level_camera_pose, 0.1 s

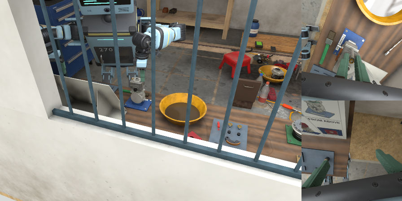R -552 679 1190, -1 100 1, -100 -1 0, 110. L -47 668 1093, 0 100 -1, -6 -1 -100, 15. Base. Camera 846, -1 60 80, 100 1 0
R362670548499600501400499500110 L488667523500600499494499400015 B500500500

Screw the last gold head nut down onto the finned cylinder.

L488667524500600500540500408015
